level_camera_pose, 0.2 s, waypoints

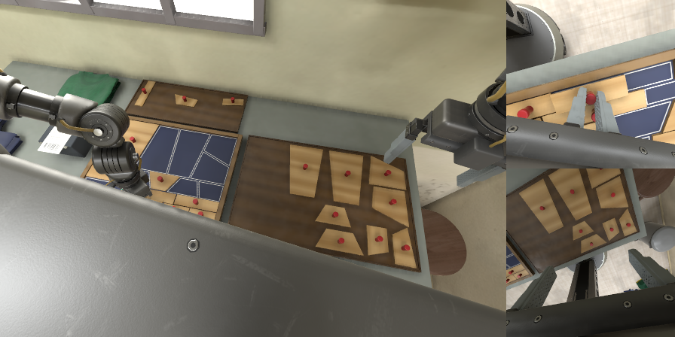R 296 343 179, 0 100 0, 93 0 -37, 110. L -341 654 227, -13 98 -16, -78 0 63, 15. Base. Camera 704, 0 89 46, 100 0 0
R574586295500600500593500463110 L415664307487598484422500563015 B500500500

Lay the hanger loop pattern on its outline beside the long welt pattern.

L415664307487598484423500563009
